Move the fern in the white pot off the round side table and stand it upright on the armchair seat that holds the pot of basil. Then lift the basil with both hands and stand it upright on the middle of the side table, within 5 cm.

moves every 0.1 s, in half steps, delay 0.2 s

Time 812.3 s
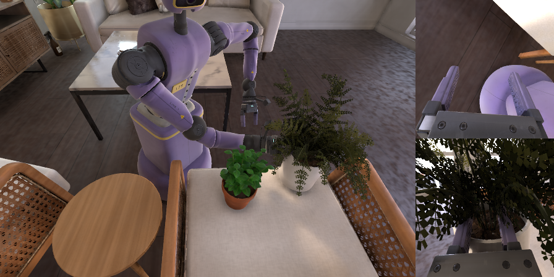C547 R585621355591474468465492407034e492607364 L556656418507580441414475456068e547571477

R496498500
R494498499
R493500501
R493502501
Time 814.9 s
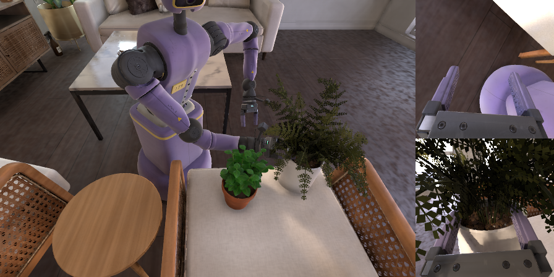C547 R580625357591474468465491407068e487611362 L556656418507580441414475456068e547571477

R478522523503506504500
R479530525505506509500
R474538525506504514500
R501502498500500500500
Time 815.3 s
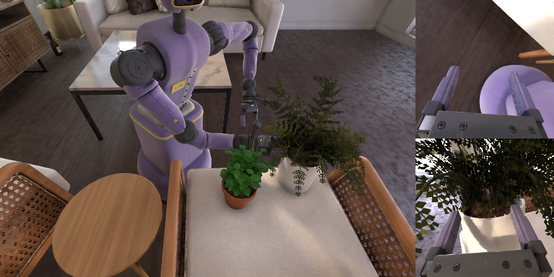C547 R575626360590474464461490409068e485613364 L555655418507580440414475456068e547571477

R511500490
hold
L496494500
R496500500
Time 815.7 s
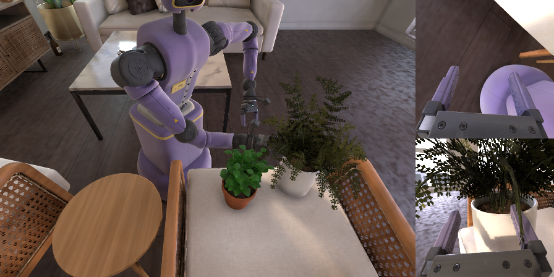C547 R575627361589473463459488409068e485613366 L556656418507580441414475456068e547571477

hold
R496496503
R495490502
R487490505502500501500
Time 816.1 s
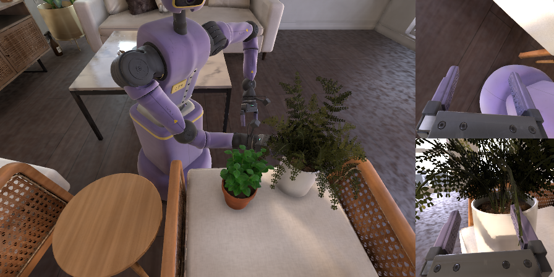C547 R575627361590474464460489409068e484614365 L556656418507580441414475456068e547570477

R473494509
R467496513
R467496513
R478498509
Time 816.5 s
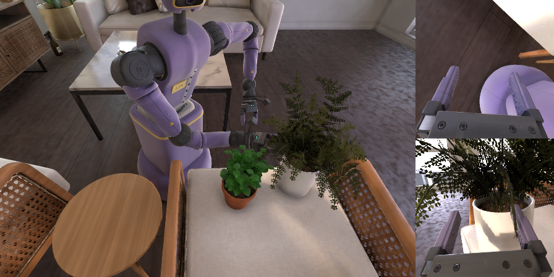C547 R571626363590475463460489409068e478617364 L556656418507580441414475456068e547570477

hold
hold
R498496499
hold
R496498500
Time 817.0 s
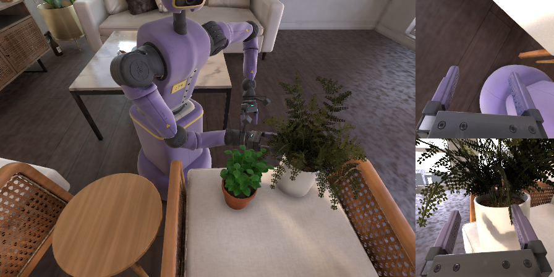C547 R568626364590475463460489409068e476618364 L556656418507580441414475456068e547570477

R487496505502498505500
R473490509504496511500
R458484513507494517500
R447478517508490524468
R438472519507484523500
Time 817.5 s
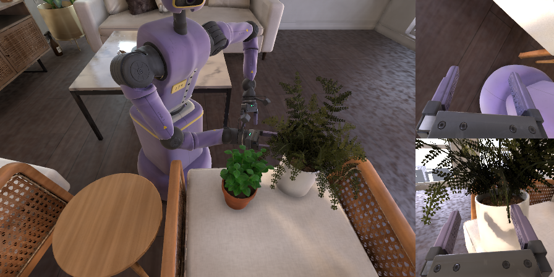C547 R564624366592482465463489408068e468621363 L556656418507580441414475456068e547570477

R431468520504478520500
R420466519502472514500
R412466518498468508500
R414468508493466501500
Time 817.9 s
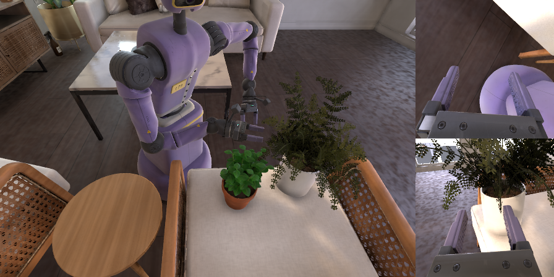C547 R550619370597499478478488403036e450622357 L556656418507580441414475456068e547571477

R425470495489466495500
R435468482486468491500
R443466471485468490500
R454460452484468497500
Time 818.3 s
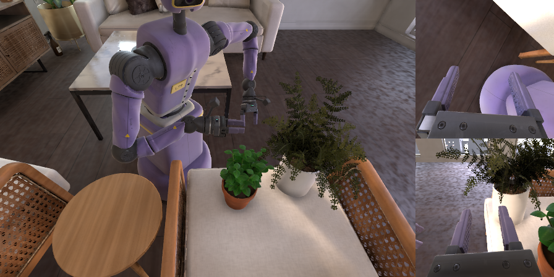C547 R534612371600500500500484401036e437615345 L556656418507580441414475456068e547571477

R465456434480470504500 L496496503500500500460
R478454421482472509500 L492498494496498500460
R489454413484474515500 L484502483487498500460
R496456407482478518500e499432466 L473506465479496503460
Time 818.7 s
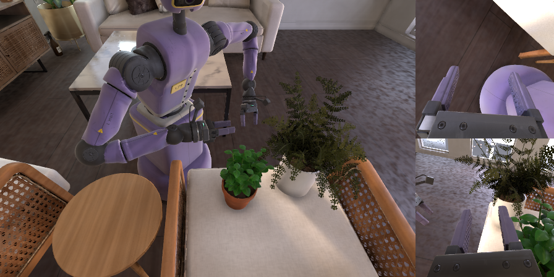C547 R523603359596502526526470408036e424593328 L555656418507580440414475456060e546572477

R499460404484480519500e509454476 L464506445474494508462
R501470401485482522500 L465502430472494513500
R502478399485480522500 L468500423473494516500
R499496400484480524500 L474496416475496519500
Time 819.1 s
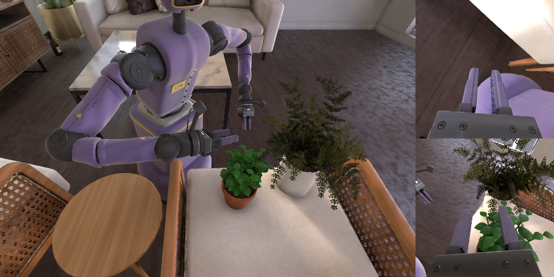C547 R522594339589519542546465419036e425581322 L549657408506569428417464458002e539584479

R495516404482480523500 L479492414479496521500
R490546420481478517500 L481490415482496524500
R483574439480478515500 L484488417483496525500
R483594456478482514500 L489486417486494524500
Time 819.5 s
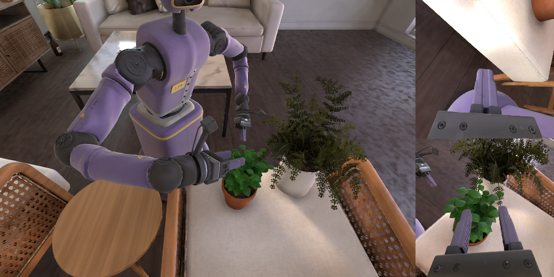C547 R522594320578537551562465430036e433581319 L545657392501558418424448462000e539593473

R488606474479486512500 L491484418488494525500
R494612490478488514500 L493482417487494527500
R500612500478490518500 L493482417487494527500
R506600505480492519500 L494482424489496523500
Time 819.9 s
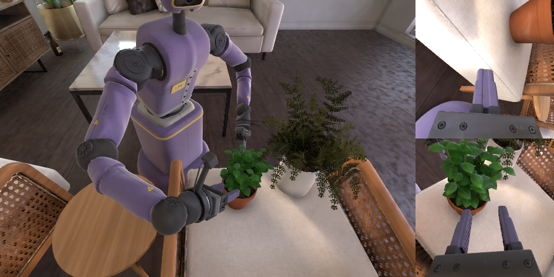C547 R518616309565554554576462447036e444587318 L542654371494547412439428466000e544602458

R509584509485496517500 L494482433490496522500
R512568512488498516500 L495482440489494519500
R513556511488498516500 L494484448490496515500
R511542510490498515500 L495486460492496512500
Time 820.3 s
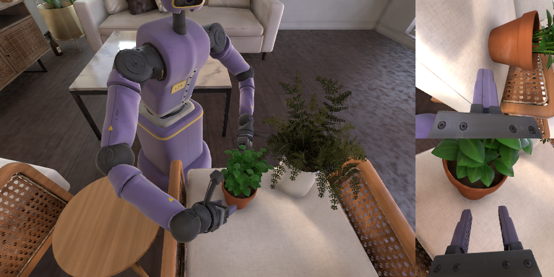C547 R520635309555566551583466455036e450591320 L540651356490539408452417471000e545606449

R509532509492500512500 L495488469491498509500
R505518507 L497492483
L498496495499498502500
R499498502
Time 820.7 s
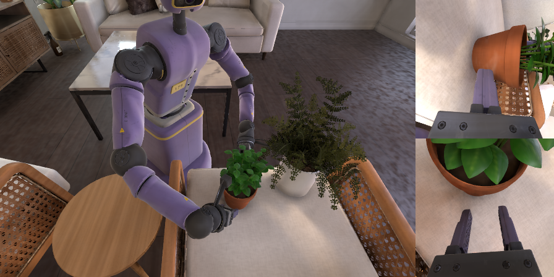C547 R523646311546576546587472458036e457594321 L539648345488531405462411476000e543610441

hold
hold
hold
hold
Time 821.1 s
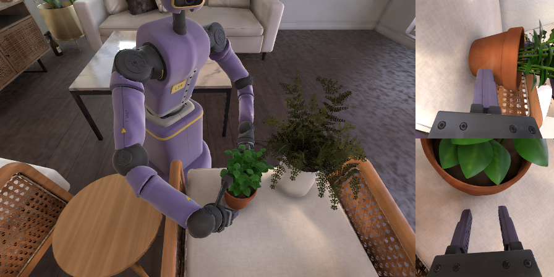C547 R523646311546576546587472458036e457594321 L539648345489531405462411475000e543610441

R498496504 L500498504
hold
R500496504 L501498503
R500496504
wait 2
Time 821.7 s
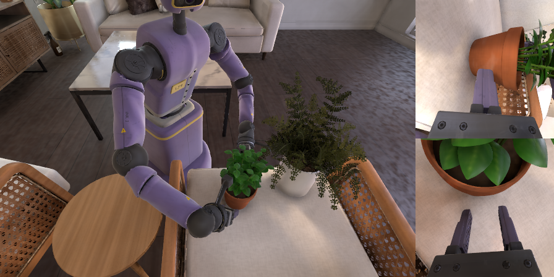C547 R523646311546576546587473458036e457593321 L539648345489531405462411475000e543610441

R503498508499500502500 L498500495
R506500514 L498502486
R508500520499498502500 L495500482497502501500
R508500521 L491498482
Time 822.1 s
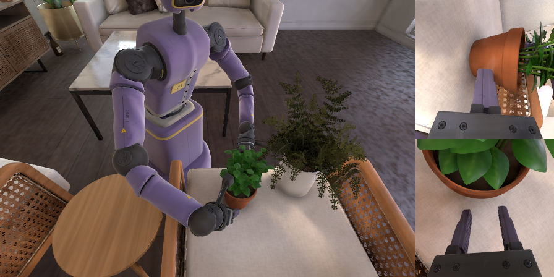C547 R524646312546576546587473458036e457593321 L539648344489531405462411475000e543610441

R506498520500500500500 L491496482500500500500
R505498518 L492496485
R504498511 L494496490
hold
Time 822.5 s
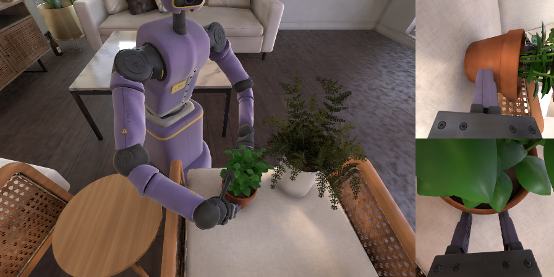C547 R525646316545577546587473458037e457594322 L538648340489530405462411476000e543611436

hold
R502494510 L494494495
R501484512 L493482492
R499470511501496498500 L487466489498500499500
R489454508504492497500 L473450487498496499500
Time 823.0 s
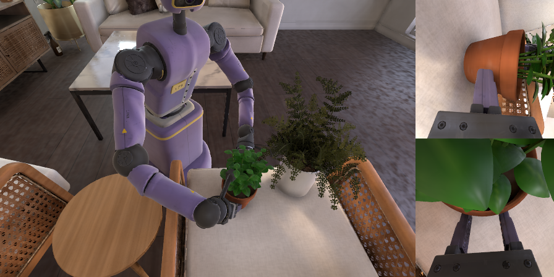C547 R525646316545577545587474458037e456594321 L538648340489531406462411475000e543610436

R477444502504490495500 L459440483500492500500
R465436494504490495500 L450430480501492498500
R460432490504490495500 L444424478499492497500
R459428485504490497500 L443424475498494499500
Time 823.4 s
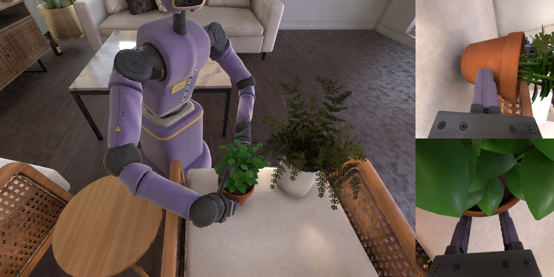C547 R521636314544576547589473462037e450589318 L532638338494532406462412472000e546608436

R457428479505492498500 L443426471497496501500
R452430475 L444426469
R448430470503502499500 L445428467498502504500
R445432467501506503500 L447434463498508504500
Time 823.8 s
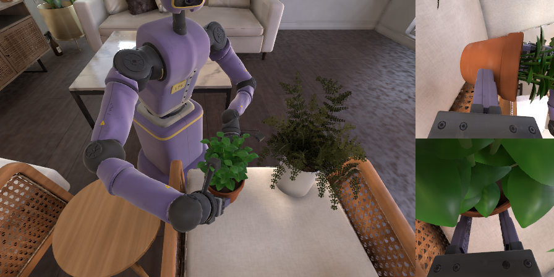C547 R511621308541575551590473467036e444582316 L521623334499533405463412470000e544609428

R440436463500510504500 L447438462497512505500
R436442463500514504500 L447446462497516507500
R429450464502518505500 L444452464498518508500
R423454465502518505500 L439458466499518506500
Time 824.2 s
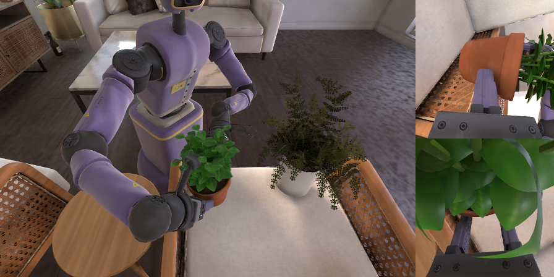C547 R498608300542576548589475462036e436575316 L510610325492532406464411472000e543606414

R417462469502518505500 L434466471499518506500
R415470479504516506500 L428472474502518505500
R414482490506514505500 L420478477505516504500
R416498504509510504500 L412492484506510505500
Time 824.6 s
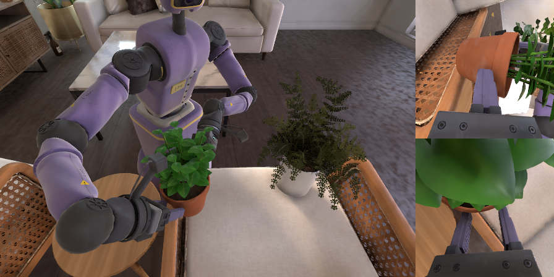C547 R481599292546578543584479450036e427569319 L496602318478532408465409477000e538603402

R418514514510504503500 L409506496509504504500
R428532521513496502500 L416524513510498503500
R440548529515490501500 L426540524511492501500
R451562537514486498500 L434554531511488501500
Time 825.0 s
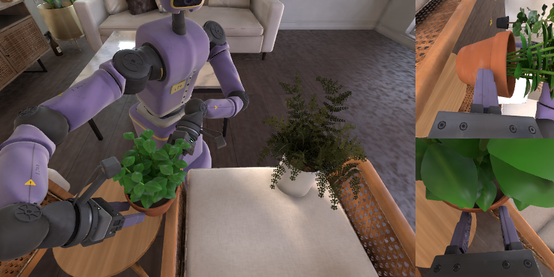C547 R464600291546577544581484444037e419566322 L480601315472537411466410473000e530603395

R458568542512486497500 L440560533511488501500
R460570543510492498500 L443564530507492499500
R458570542506498496500 L448566526504498497500
R451568541504506495500 L450564520502508496500
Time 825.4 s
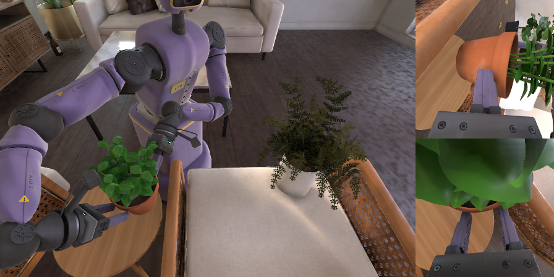C547 R452613297542572555586489450037e417566324 L466613322480544413468413463000e516611397

R447564537502512496500 L451562514499516497500
R442558534497520496500 L450560507495522497500
R440552533495524496500 L453558502493528497500
R441546531494528495500 L453550497491532496500
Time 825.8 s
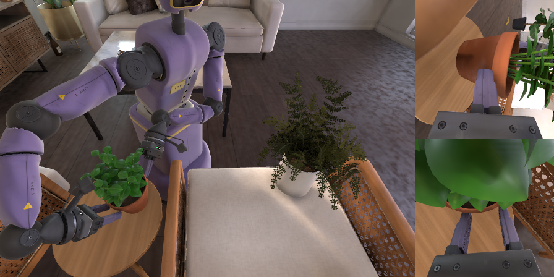C547 R439630303547570553582487444037e413565326 L454629328476546415463414464000e508616403

R445540527493528497500 L456542494490532497500
R454532522495524497500 L464532492491530500500
R465524518495520497500 L470524492492524498500
R474518517496516498500 L477516493494518499500
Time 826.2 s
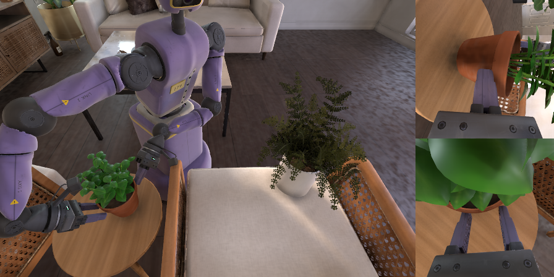C547 R426639307560572536567481428037e412566328 L445640328458542420454414478000e508615402

R483514516498512499500 L480512495496514500500
R493512514498506499500 L487512496496508500500
R503514512 L489512495496504500500
R506516512501500498500 L489514495498502499500
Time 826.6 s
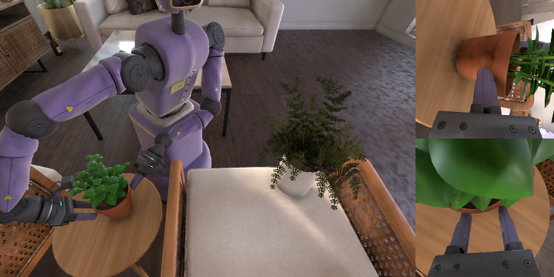C547 R419643309564572526557478421037e411568328 L441644327448540424451413487000e507613400

R506516512 L491512496
R507514512 L493512497
hold
hold
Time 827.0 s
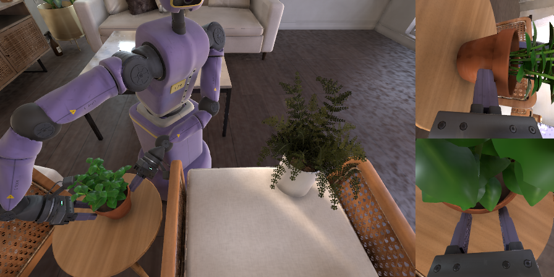C547 R419646310565572525556477420037e412571328 L441645327447538424452413490000e505614400

R507498503
L494508499
hold
R505498503 L497508501
